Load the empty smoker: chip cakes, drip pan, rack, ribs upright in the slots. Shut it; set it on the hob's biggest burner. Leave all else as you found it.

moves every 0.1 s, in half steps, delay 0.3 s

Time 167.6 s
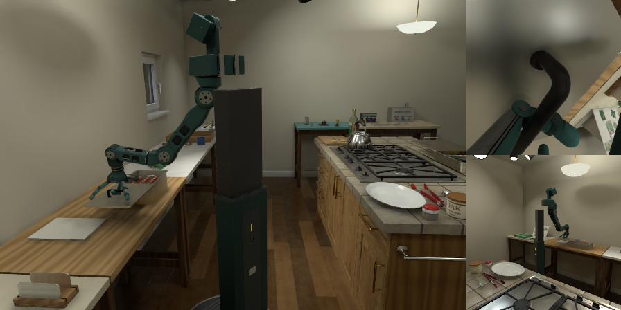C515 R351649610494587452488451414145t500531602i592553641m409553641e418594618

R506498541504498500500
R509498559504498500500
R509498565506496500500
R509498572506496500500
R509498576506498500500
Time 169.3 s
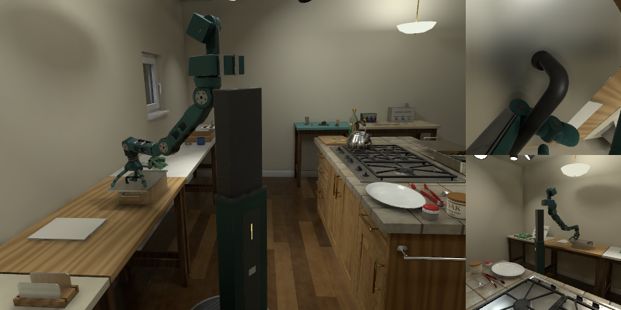C515 R357650665496592462490462408144t500531603i592553641m409553641e417587641

R504492522
R502492516
R501492514
R501492514
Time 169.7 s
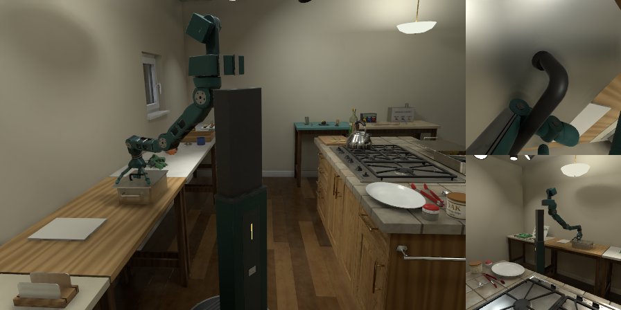C515 R359651676496594465490465407144t500530603i592553641m409553641e416583646

R501492514
R501492514
R503492512
hold
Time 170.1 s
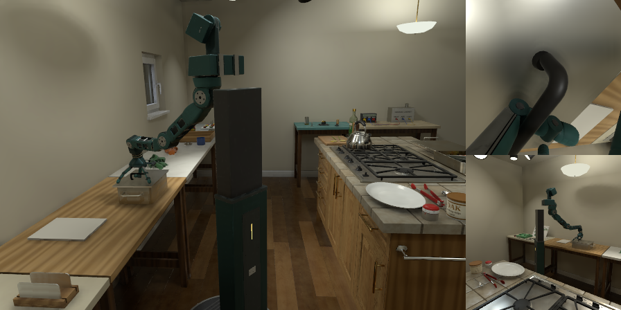C515 R359651679497594466490465407144t500530604i592553641m409553641e415582648

hold
hold
hold
E495499
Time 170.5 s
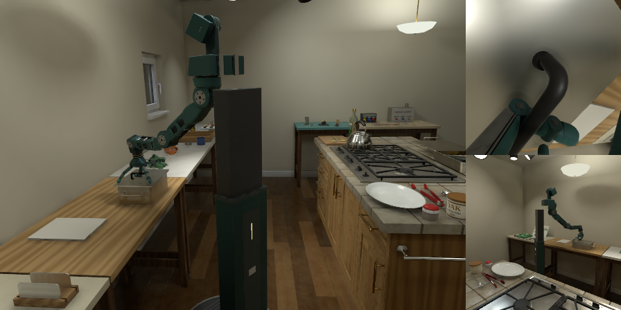C515 R359651681497594466490466407144t500530604i592553641m409553641e415581649

E479495
E453489
E423481
E395474
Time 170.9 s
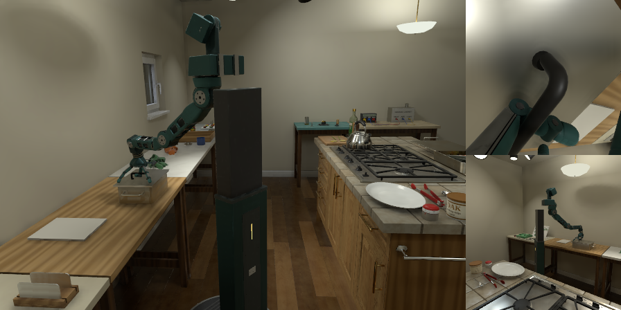C515 R359651681497594466490466407144t500530604i592553641m409553641e415581649

E370468
E349463
E335459
E327457
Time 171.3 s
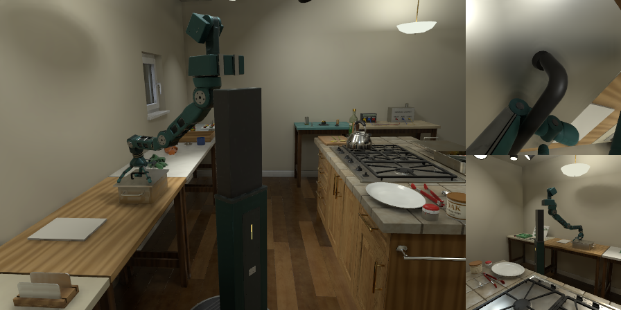C515 R359651681497594466490466407144t500530604i592553641m409553641e415581649

E326457
E332458
E345461
E364466
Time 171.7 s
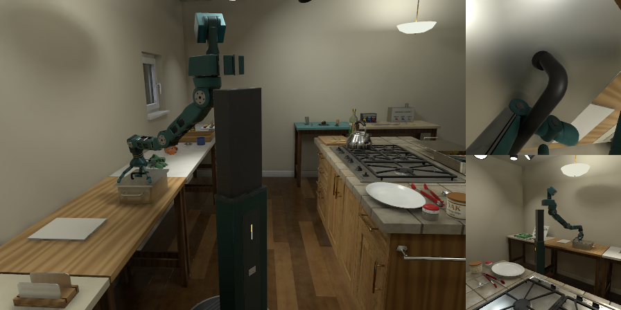C515 R359651681497594466490465407144t500530604i592553641m409553641e415580649

E388472
E417480
E448488
hold
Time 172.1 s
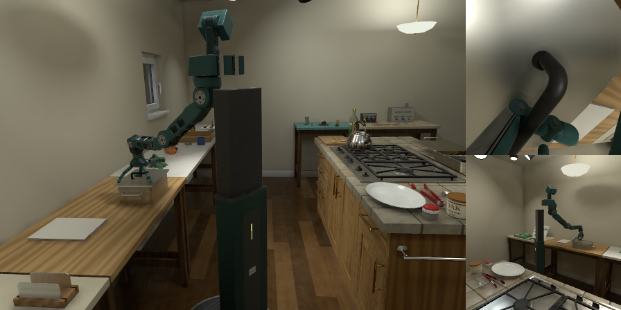C515 R359650681497594466490465407144t500530604i592553641m409553641e415580649

hold
hold
hold
hold
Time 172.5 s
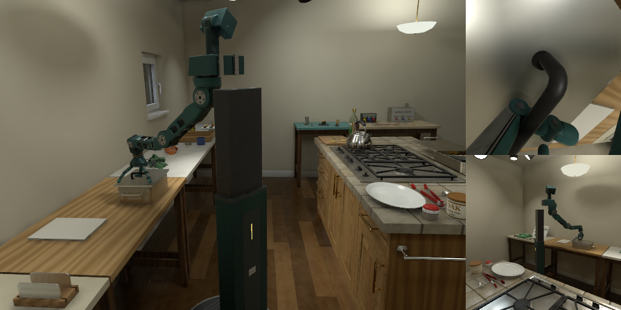C515 R359650681497594466490465407144t500530604i592553641m409553641e415580649

hold
Ri497498502m503498502
Ri488493508m512493508
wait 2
Ri493496504m507496505
Ri490494505m510494506
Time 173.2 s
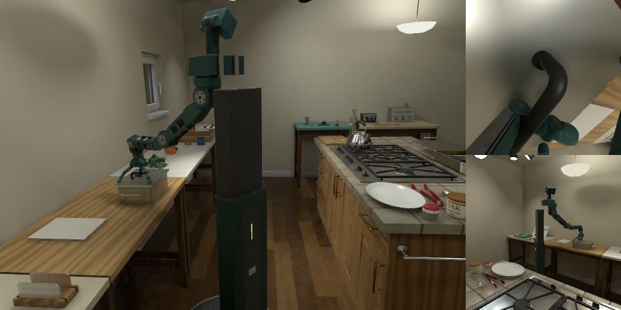C515 R359650681497594466490465407138t500530604i588551644m413550644e415580649

Rm510494507
Ri493496504m512493507
Ri497498502m512493506
Ri499499501m510494505
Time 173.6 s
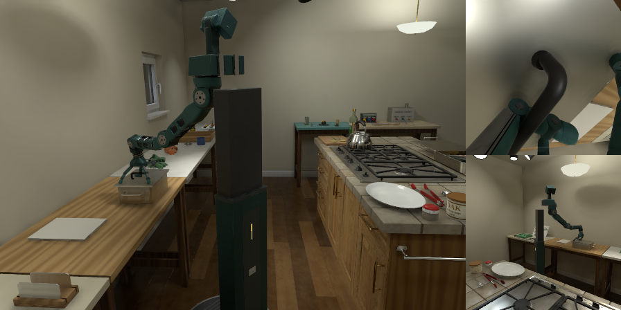C515 R359650681496594465490465407129t500530605i582547648m418547648e415580650

hold
hold
E506500
E522503
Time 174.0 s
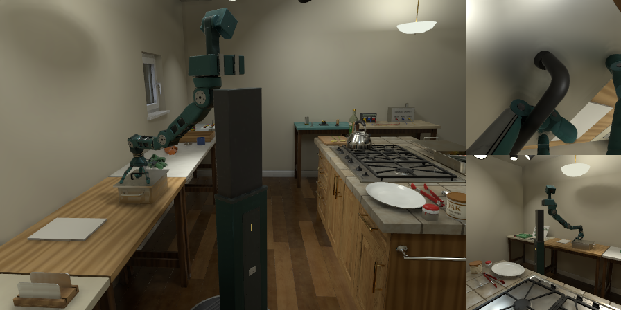C515 R359650681496593464490464407125t500529606i580546649m421546650e415580650

E548508
E579513
E608518
E633522
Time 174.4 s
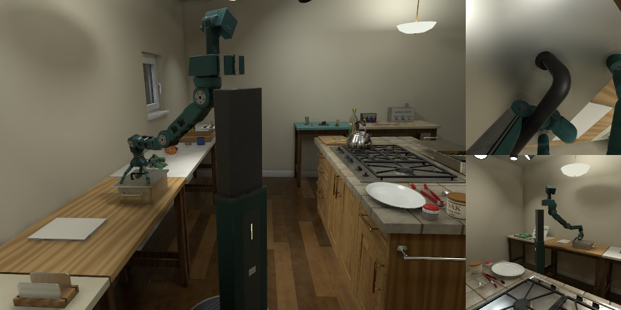C515 R359650681495593464490464407125t500529606i580546649m421545650e415580650

E653525
E666527
E672528
E671528
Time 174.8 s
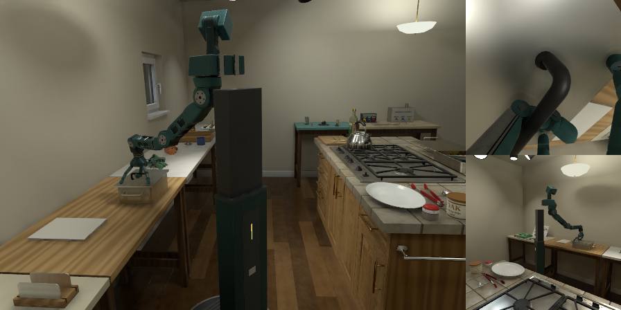C515 R359650681495593464490464407125t500529606i580546649m421545650e415580650

E661527
E645524
E623520
E595516
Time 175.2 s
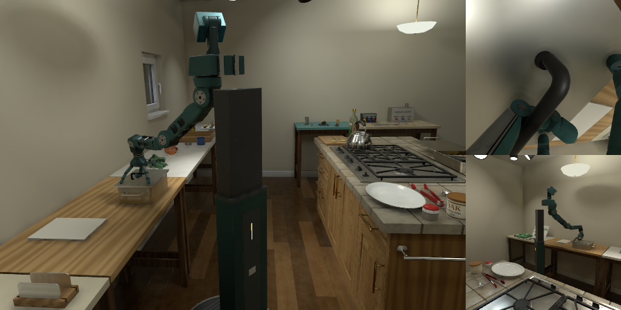C515 R359650681495593464490464407125t500529606i580546649m421545650e415581650

E563511
hold
hold
hold
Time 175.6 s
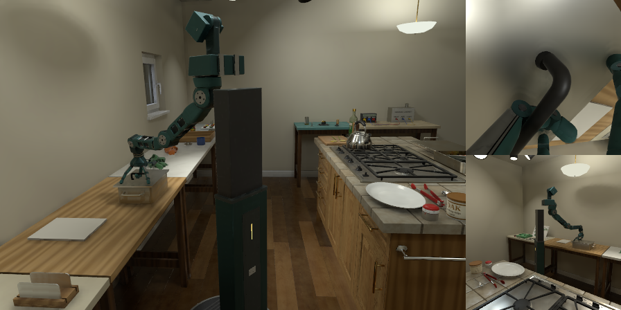C515 R359650681495593464490464407125t500529606i580546649m421545650e415580650

hold
hold
hold
hold
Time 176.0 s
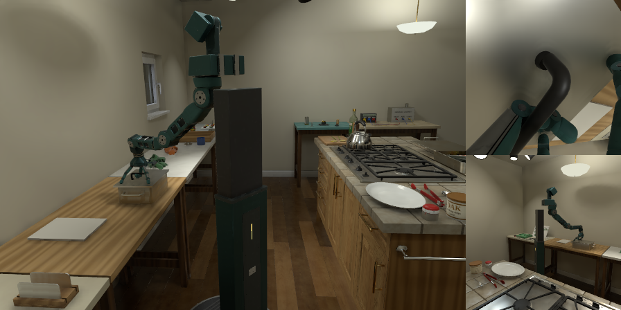C515 R359650681495593464490464407125t500529606i580546649m421545650e415580650

R499494498510500497500
R500494496513500495500
R499492494516500496500
R499486494516502496500m498501497
R500468496m494503495
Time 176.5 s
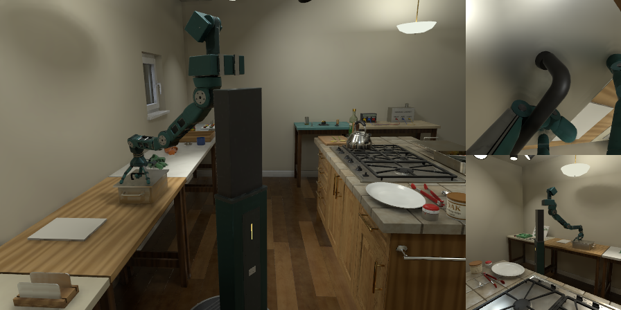C515 R359650681496594466490465407125t500528607i580546649m421546650e415581649

R498450496512500496500m494503494
R491432491511496499500m498501497
R484426479511492499500m504498502
R474418455512484501500m507496505
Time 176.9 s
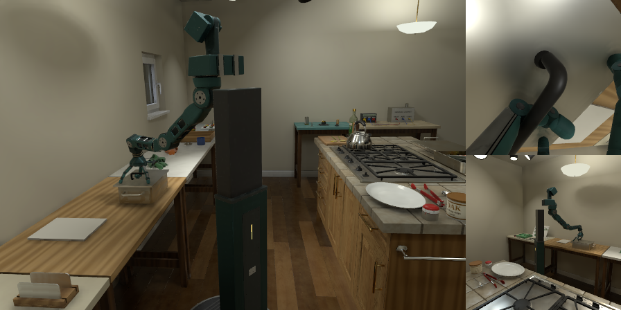C515 R359649680497595468489468406128t500527609i581547648m417548646e416583647

R463428429513476500500
R453440407512470501500
R455452397511466499500
R460452394509466500500
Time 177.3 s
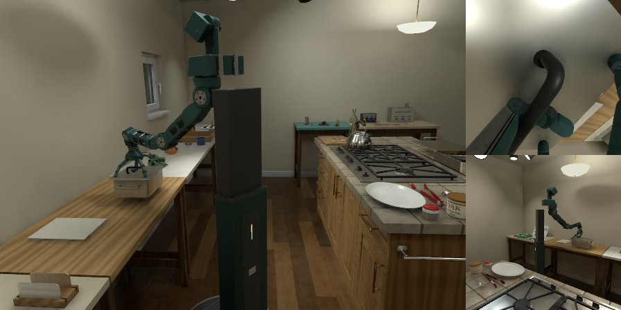C515 R355637674500594467496467406129t500527610i581547648m415549644e414582645

R467452395510466502500
R475450396510466502500
R481450395511466503500
R484448393511468503500
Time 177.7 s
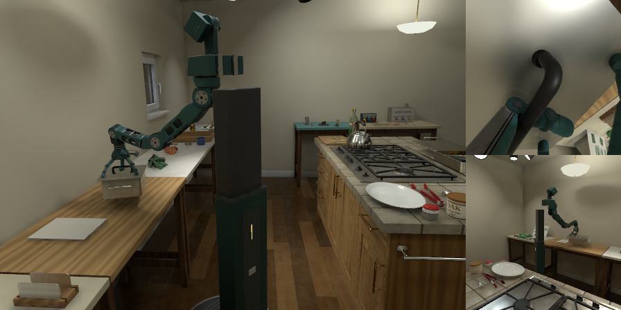C515 R346630652508594466518465408130t500527611i582548647m415549645e408580636

R488450391511468503500
R491450389511466503500
R500450392509466504500
R505450398510468506500
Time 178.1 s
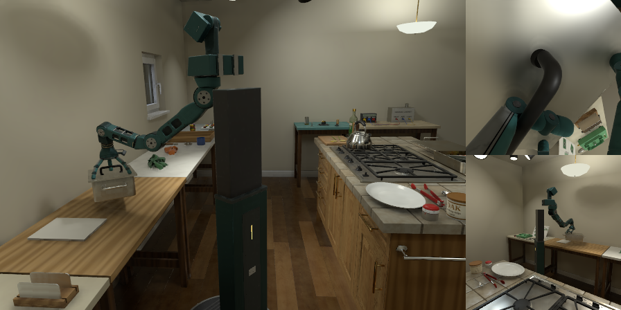C515 R342624630517593468539463416131t500527611i583548647m415549645e404579625

R508452408510470506500
R508460430510476506500
R507466453509484509500
R505474479
